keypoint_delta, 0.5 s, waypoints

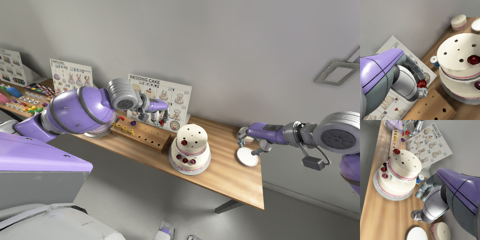R 246 390 215, 0 100 0, -64 0 77, 30, tips 15 24 125, 23 69 125, 6 70 125, -10 40 66. L -82 401 349, 0 100 0, -66 0 -75, 18, tips 15 -29 124, 24 -62 125, 7 -63 125, -10 -43 56. Base. Head 20 48. Camera 635, 0 74 67, 100 0 0

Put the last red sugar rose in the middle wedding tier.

R500500500498500503503500496t500500500i500499500m500500500r500500500 L614485419511500511492500488t501489497i499506498m500506498r500500500 B500500500
